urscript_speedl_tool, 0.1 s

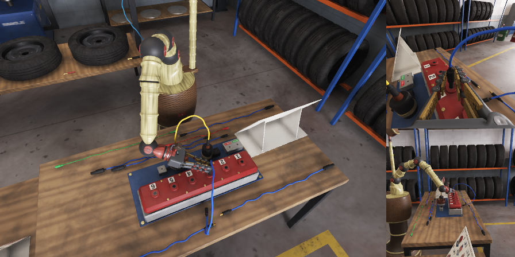R 75 876 542, 93 34 -12, -12 -1 -99, 20. Base. Camera 1059, 1 75 66, 100 -1 0

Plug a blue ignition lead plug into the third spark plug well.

speedl(in_tool([-0.021, 0.003, 0.009, 0.00, 0.00, 0.00]), a=5)
rq_move(254)
set_base([0.000, 0.000, 0.00])
